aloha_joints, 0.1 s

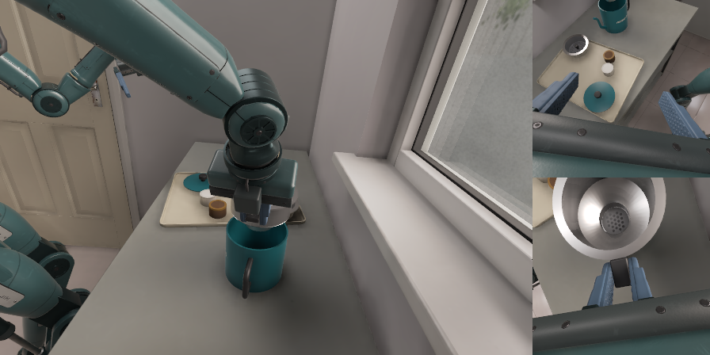R joints 14 106 -49 91 -44 44 -67, 356 -559 946, 33 24 -91, 58 -81 0, 21. L joints 35 -2 -13 101 61 -110 113, 446 -10 1048, -6 -77 -64, -91 30 -27, 110. Torso joints 448. Base. Camera 102 -804 1200, 66 59 -46, 70 -71 9
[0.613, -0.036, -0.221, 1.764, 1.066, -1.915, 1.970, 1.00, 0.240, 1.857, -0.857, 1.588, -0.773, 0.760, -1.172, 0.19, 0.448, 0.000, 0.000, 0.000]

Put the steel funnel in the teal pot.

[0.613, -0.036, -0.221, 1.764, 1.065, -1.915, 1.971, 1.00, 0.244, 1.842, -0.879, 1.588, -0.768, 0.730, -1.189, 0.00, 0.447, 0.000, 0.000, 0.000]
